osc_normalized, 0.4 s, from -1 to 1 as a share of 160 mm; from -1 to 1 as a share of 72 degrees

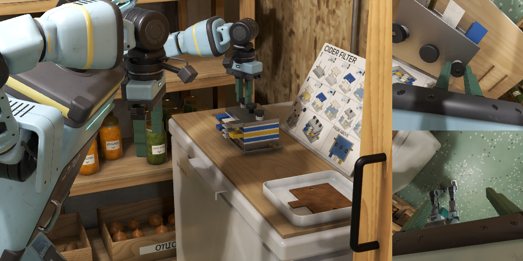R 355 -247 302, 0 0 -100, 0 -100 0, 110. L 452 522 132, 0 0 -100, -76 65 0, 26. Base. Camera 648 -1357 748, -17 92 -35, 98 17 -3

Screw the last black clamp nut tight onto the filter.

[0.000, 0.000, 0.000, 0.000, 0.000, 0.000, -1.00, -0.002, -0.005, -0.002, -0.005, 0.002, -0.606, 0.33, 0.000, 0.000, 0.000]
